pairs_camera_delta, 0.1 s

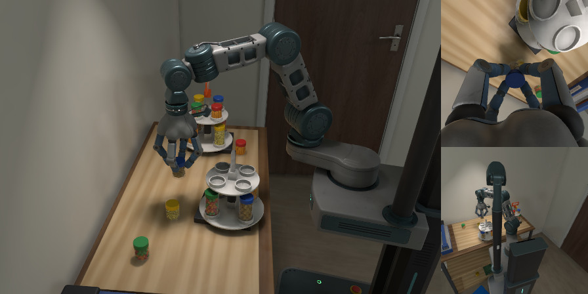R -120 42 1137, -2 86 51, -21 49 -84, 34, tips 0 -25 157, 26 0 157, 0 28 157, -27 0 157. Base. Camera 806, 2 -86 -51

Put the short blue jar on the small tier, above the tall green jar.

position x=+36 y=-15 z=-40 rotation rx=+0.4 ry=+0.6 rz=+0.0 grip=-15 thumb thumb_x=+0 thumb_y=+13 thumb_z=-6 index index_x=-20 index_y=+0 index_z=-9 middle middle_x=+0 middle_y=-21 middle_z=-10 ring ring_x=+20 ring_y=+0 ring_z=-9 | base forward=+0 left=+0 turn_left=+0.0
